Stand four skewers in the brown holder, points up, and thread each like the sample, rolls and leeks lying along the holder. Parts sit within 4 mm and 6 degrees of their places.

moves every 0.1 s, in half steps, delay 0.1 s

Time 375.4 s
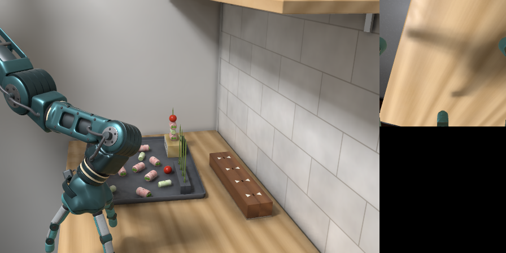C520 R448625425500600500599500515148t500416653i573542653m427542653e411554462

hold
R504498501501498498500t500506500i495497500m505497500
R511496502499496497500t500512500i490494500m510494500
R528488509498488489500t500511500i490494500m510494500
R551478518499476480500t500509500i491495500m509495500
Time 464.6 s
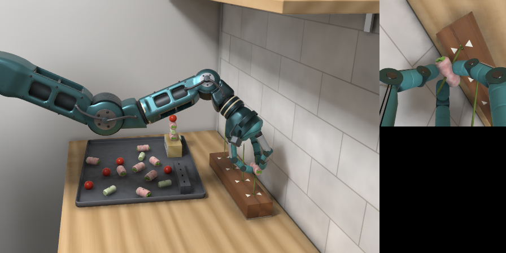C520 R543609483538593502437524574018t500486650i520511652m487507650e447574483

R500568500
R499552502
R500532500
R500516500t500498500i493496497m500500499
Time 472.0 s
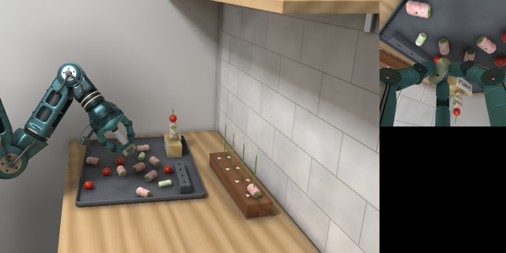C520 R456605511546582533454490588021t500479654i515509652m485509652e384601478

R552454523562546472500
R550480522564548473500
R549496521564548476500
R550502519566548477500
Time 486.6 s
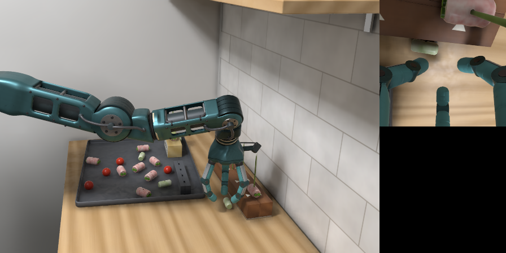C520 R522628480498599486488486402043t500470653i526515653m474515653e455573470

R500498500
R500488500499496497500
R499476502497492493500
R495468504492480483500
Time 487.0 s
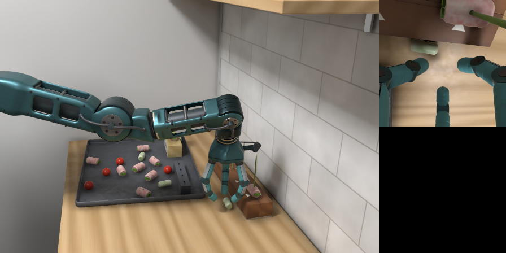C520 R522627480499599486489486402043t500470653i526515653m474515653e455573470

R492466504487468472500
R491478506482456462500
R490492508478446454500
R488502507475440452500
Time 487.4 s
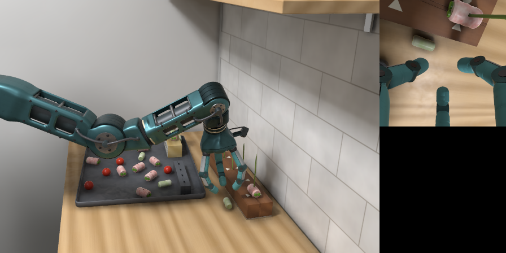C520 R522620481522595480507478403043t500470653i526515653m474515653e449587473

R489504505470438451500
R491504503468436454500
R491504506464436457500
R493504507463436458500
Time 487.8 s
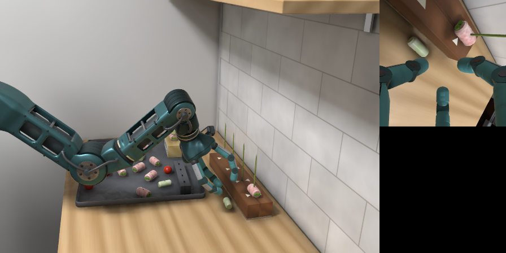C520 R521620482563576482536451421043t500470653i526515653m474515653e436605474

R494504506462436460500
R493502503458436462500
R493502503456436465500
R495502504454436469500
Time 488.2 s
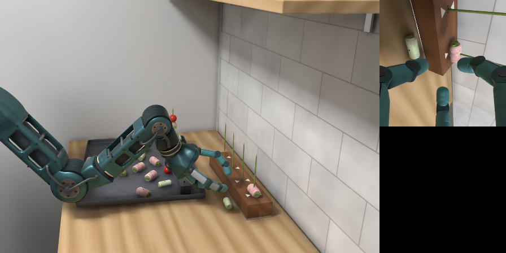C520 R520620483587550501546421460043t500470653i526515653m474515653e424616473

R498502503451436472500
R498502503451436476500
R495502504449436480500
R497500505446436483500
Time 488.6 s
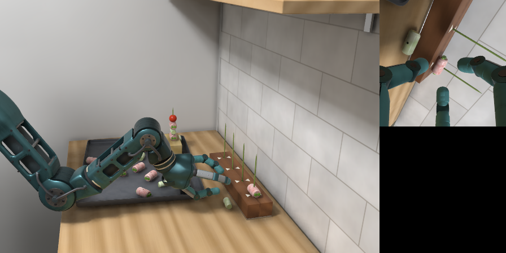C520 R519620485589536528535407511043t500470653i526515653m474515653e419619470

R497498505446436487500
R498496506444436494500
R498498506443436498500
R498498506444436501500
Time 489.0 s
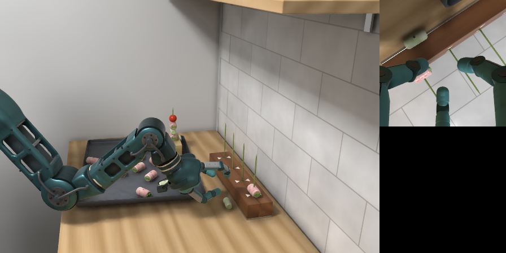C520 R518620486573545552509419558043t500470653i526515653m474515653e423617468

R497498508445436504500
R499496509444436508500
R500496510444436511500
R500496510445438514500
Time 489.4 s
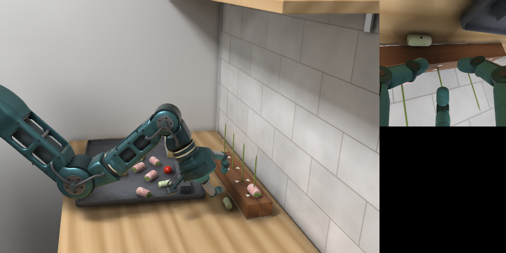C520 R517620488544570556476448582043t500470653i526515653m474515653e433609470

R499496512446438516500
R498498511446438519500
R498502511449438521500
R498518511455446520500
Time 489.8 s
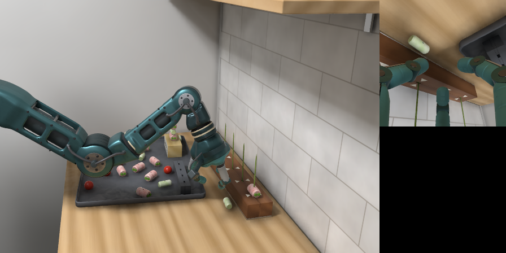C520 R516620489512592537442476578043t500470653i526515653m474515653e443597477

R499534509463458519500
R498540506477472513500
R501532503488486507500
R500518500
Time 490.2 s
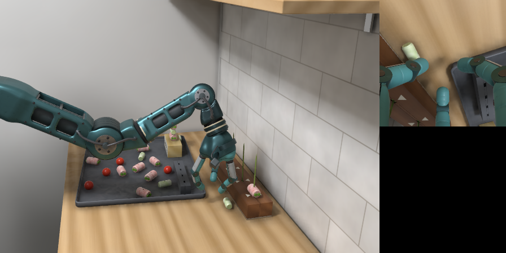C520 R515626491490599511422485560043t500470653i526515653m474515653e446590484

hold
R498500499501500498500
hold
R500500500
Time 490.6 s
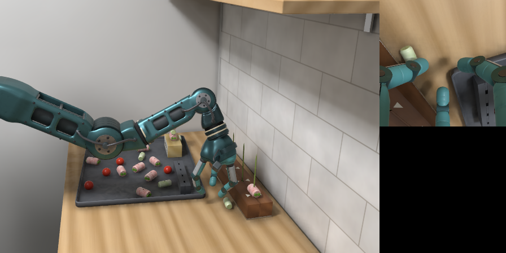C520 R515628491489599509421486559043t500470653i526515653m474515653e446590484

R502502501
R500516500
R500530500
R500536500
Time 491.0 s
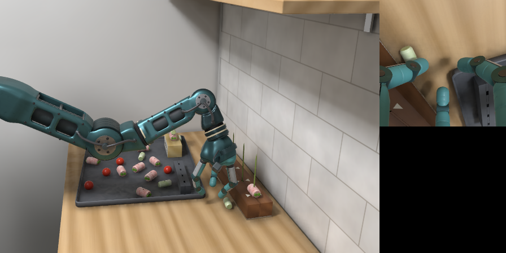C520 R515630491489599509421486559043t500470653i526515653m474515653e446591484

R502530501
R503518499
R503506499
hold
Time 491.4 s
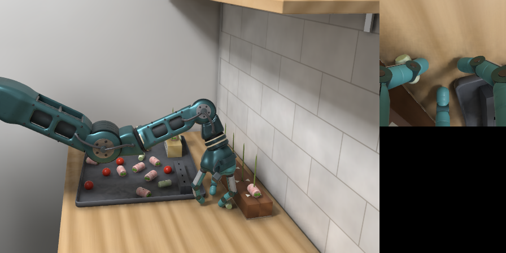C520 R515636491489599509421486559043t500471653i526515653m474515653e445592484

R502500501t500499500
R504500501
R506500502
R507498500t500499500
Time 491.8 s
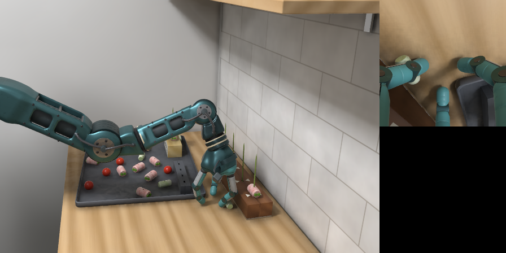C520 R516636491489599509421486559043t500470653i526515653m474515653e445592484

R507496500
R507492500
R506490502
R508492503
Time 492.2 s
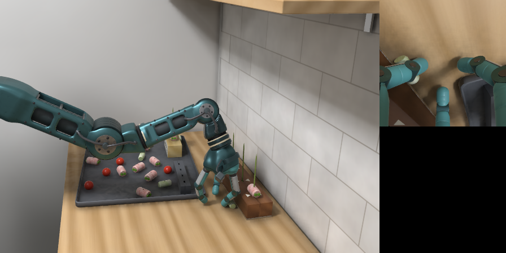C520 R517635491489599509421486559044t500469653i526515653m474515653e446590484

R508492503
R506490502
R506486502
R503474499
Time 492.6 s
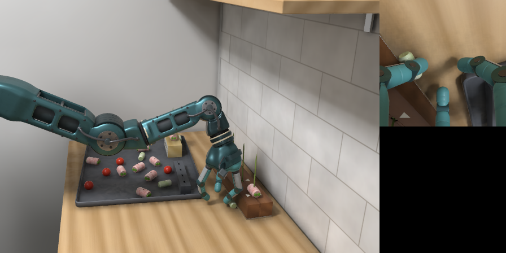C520 R519633491489599509421486559044t500469653i526515653m474515653e448587484

R501464498
R500472500
R500488500
hold
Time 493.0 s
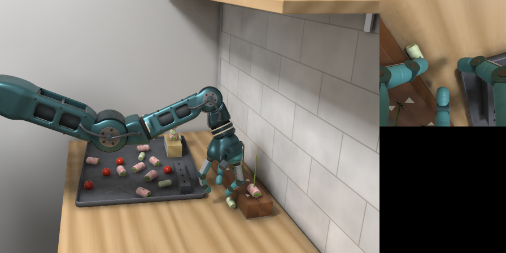C520 R519627491490599509421486559044t500469653i526515653m474515653e449585484

hold
R500490500501502498500
R500478500507506497500
R501470496518520495500
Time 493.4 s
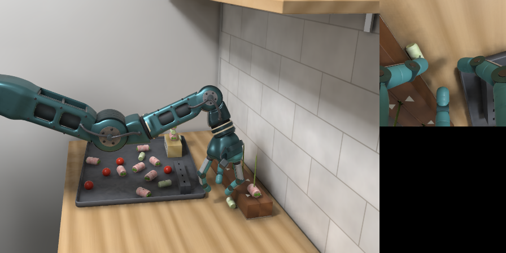C520 R519626491490599510421486560044t500469653i526515653m474515653e449585484

R500472493528532490500m499500500
R500484493539546488500
R500496493549556488500
R500502493554560488500
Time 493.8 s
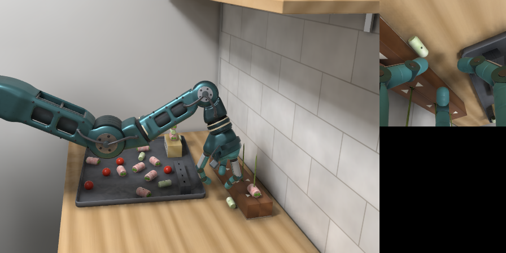C520 R520621491501595530435478572044t500469653i526515653m474515653e448589479

R500502493554560491500
R501502496553562493500
R501504496553564497500
R501504496553562500500
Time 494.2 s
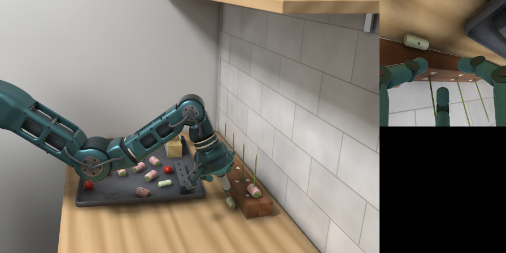C520 R521621490529576558468451581044t500469653i526515653m473515653e440600471

R501502496555562501500
R501502498554564505500
R501504498555564508500
R501502498554562510500
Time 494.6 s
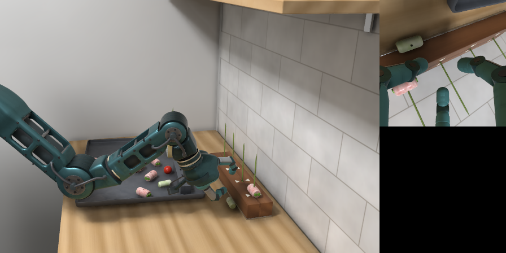C520 R522621490558552563503422562044t500469653i526515653m473515653e431610467

R503502499553562514500
R503502499554560517500
R503502499554560520500
R503500499553560521500
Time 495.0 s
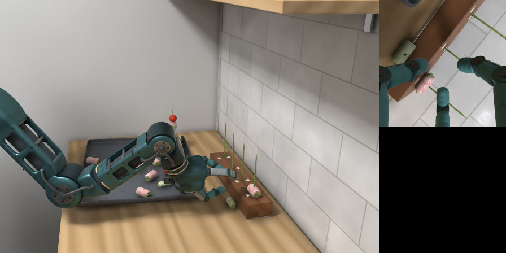C520 R523621489580536548531407519044t500469653i526515653m473515653e424616467

R504498501554560524500
R504500501554558527500
R504500501552556530500
R504498498552554533500
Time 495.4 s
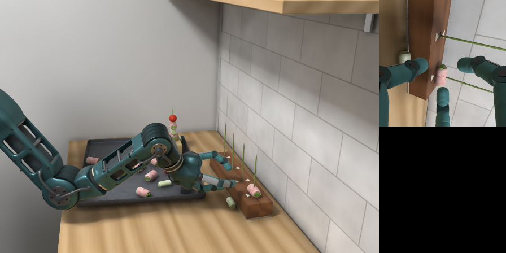C520 R524621489590537524543417465044t500469653i526515653m473515653e422617469

R505498496553552536500
R507498497554552539500
R507496497552550540500
R507496497553548543500
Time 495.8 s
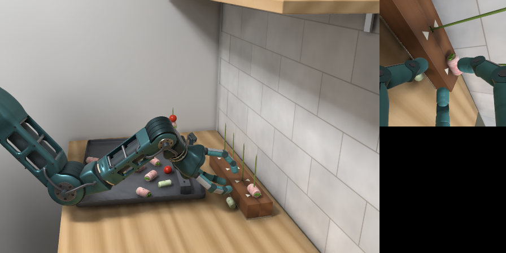C520 R525621488584554507538450422044t500469653i526515653m473515653e426614470

R508498496554546546500
R508498496551542549500
R508498496550538548500
R506502494541532542500
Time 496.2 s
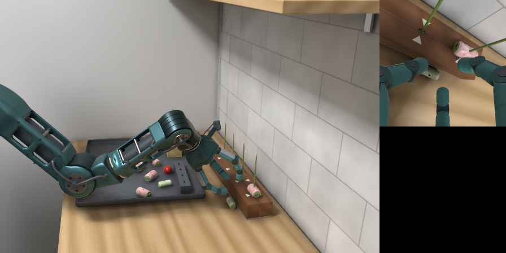C520 R526621487560580508513501401044t500469653i526515653m473515653e436605467

R503506495533524534500
R502514497521516522500
R501520498512508511500
R500516500
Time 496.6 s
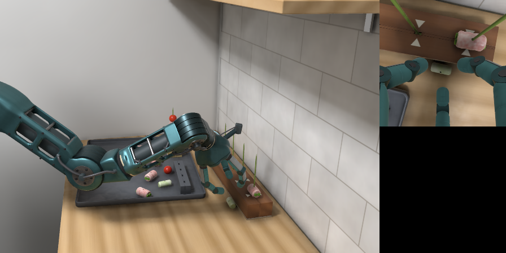C520 R526623487544588518495522403044t500469653i526515653m473515653e439601464

R500506500500500500500
hold
hold
R500500500498502503500t500498500i502501500m498501500
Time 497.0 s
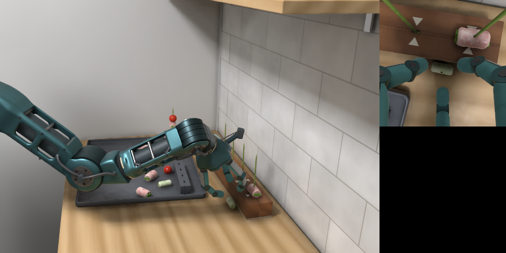C520 R526625487543589519494524403044t500469653i526515653m473515653e439602464

R499500502497504508500t500497500i503502500m497502500
R498500503497506512500t500497500
R497500501494508515500
R497500501495510518500
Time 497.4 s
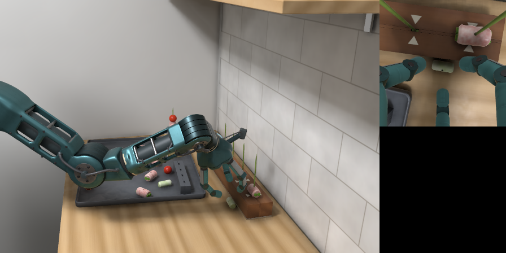C520 R526625487537592515489521403050t500466653i529517653m471517653e440600465

R497500501495510518500
R496500502494510520500
R496500502492510519500
R497500501493510517500
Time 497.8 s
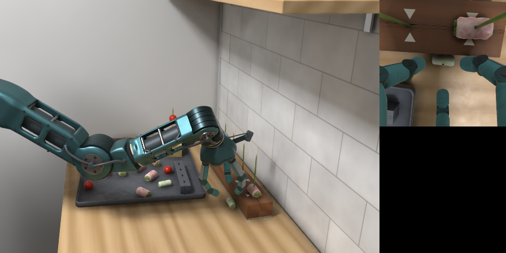C520 R525625487524597509479514403051t500466653i529517653m470517653e444595467

R497500501495510518500
R497498501495510518500
R497502501493508517500
R497516501495506511500
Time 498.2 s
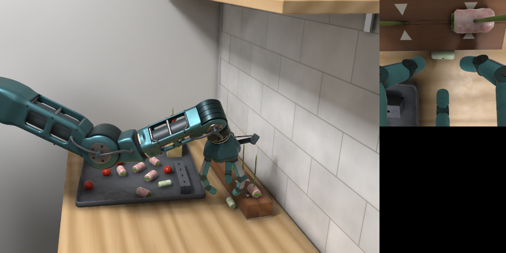C520 R523626487510599503470506405051t500466653i529517653m470517653e449588469

R499530502
R498538499
R500536500500500500500
R501532498
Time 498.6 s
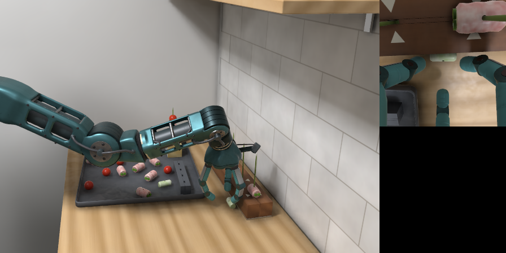C520 R523632487508600502469504405051t500466653i529517653m470517653e448588469

R500524500
R500516500
R500510500
hold
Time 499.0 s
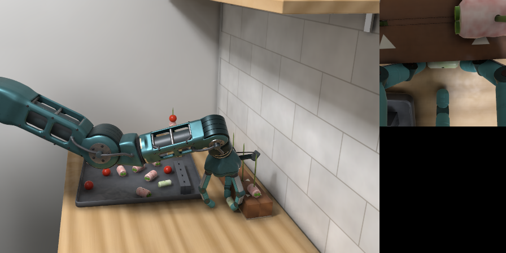C520 R523636487508600502469504405051t500466653i529517653m470517653e448589469

hold
Rt500506500i494497500m505497500
Rt500511500i490494500m510494500
Rt500507500i495497500m505497500
Rt500503498i495497497m504498498
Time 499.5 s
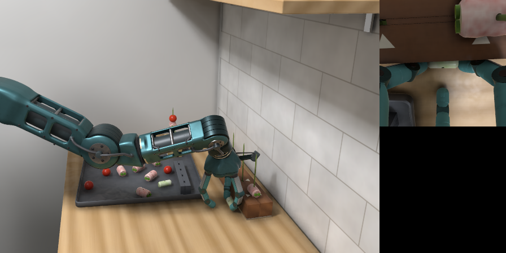C520 R523636487508600502469504405043t500470653i526515653m474515653e448589469

Rt500504497i493496496m503498497
hold
Rt500508498i491495498m505497499
hold
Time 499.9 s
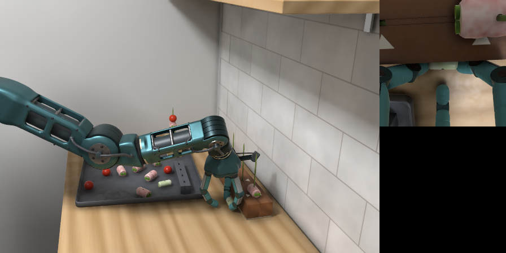C520 R523637487508600502469504405037t500471652i525514652m480512650e448590469

hold
hold
hold
R500498500
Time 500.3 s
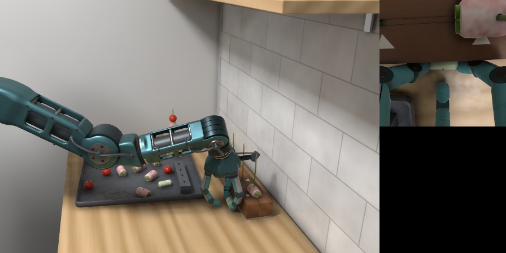C520 R523637487508600502469504405033t500472652i524514653m483510650e448590469

R497494501
R491484499
R485476497
R480470494
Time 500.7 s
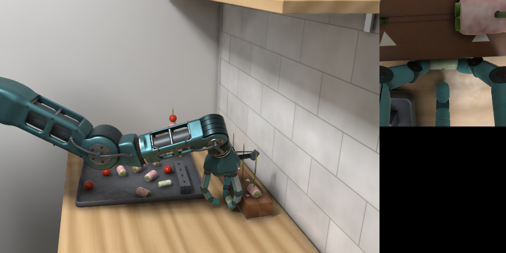C520 R522635487508600502469504405033t500472652i525514653m483510650e447590469

R473466494
R467468492
R464474493
R470482494
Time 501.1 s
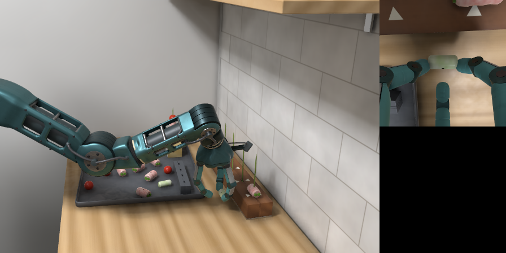C520 R517628485509600502469504405033t500472652i525514653m483510650e444595469

R481488497
R491494499
R497498501
hold
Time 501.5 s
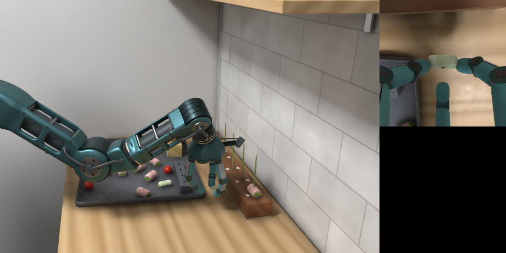C520 R512625484508600502469504405033t500472652i525514653m483510650e442598468

hold
R496500499501502503500
R491500496501506506500
R481500492500514510500
R473500489502520516500
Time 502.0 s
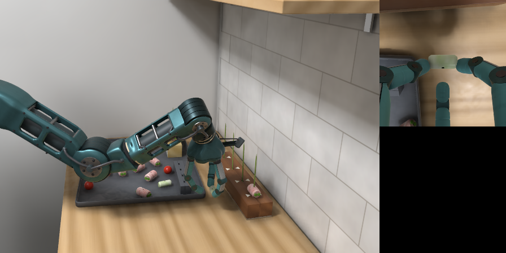C520 R511625484506600502467504406033t500472652i525514653m483510650e442598468

R484502492504526519500
R503506495503530524500
R511506498504532527500
R513506499504532527500
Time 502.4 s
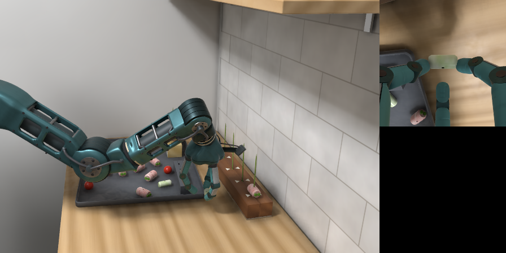C520 R508626483493600504450500413033t500472652i525514653m483510650e443596467

R512506496503534524500
R511506498503534524500
R511506498503532524500
R511506498503532524500
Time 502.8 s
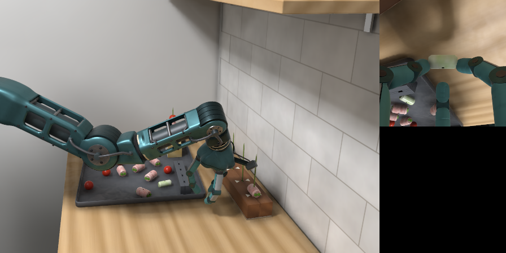C520 R510627482475596511431490428033t500472652i525514653m483510650e449588466

R509510497503528521500
R508512498502522516500
R504512501502514508500
R503514499
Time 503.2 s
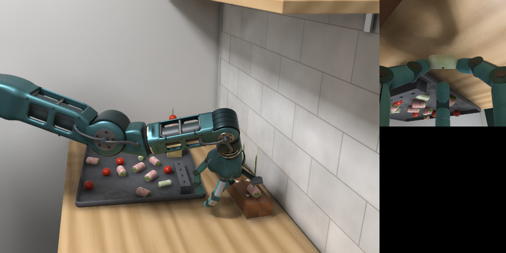C520 R511629482463591519420479443033t500472652i525514653m483510650e453578465

R500518500
R500518500
R500514500
Rt500504499i493496497
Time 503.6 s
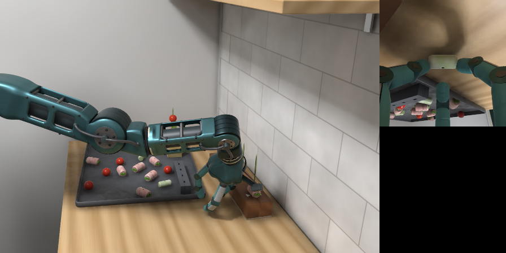C520 R512633482462590521419479445033t500472652i525514653m483510650e453578465

R500502500t500501500i498499499
Rt500499500i501500500
Ri501501500m499501500
Rt500499499i502501500m498501500
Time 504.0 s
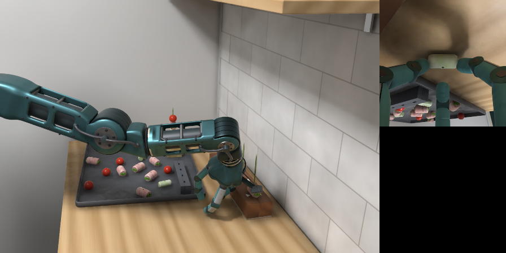C520 R512634482462590521419479445035t500471653i525515653m483510650e453578465

Rt500498500i502501500m497502500
Rt500494500i505503500m492504501
Rt500494500m490506502
Rt500497500i503502499m491505502
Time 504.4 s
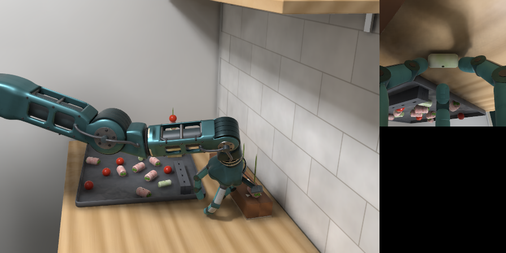C520 R512634482463590521419479445041t500468653i528516653m480511650e453578465

Ri500500499m494504501
Rm496502501
hold
hold
R500488500
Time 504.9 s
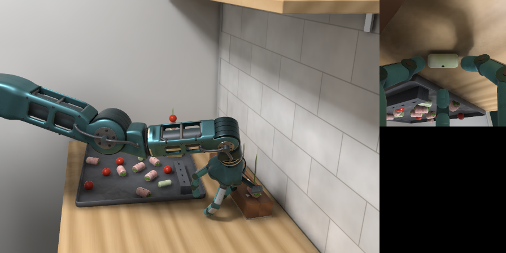C520 R512634482463590521419479445053t500465652i531518652m470517652e453578465

R500474500
R499454497498498499500
R501442491497494498500t500503500i498499500m502499500
R503458473488484492500t500505500i493496500m504498500
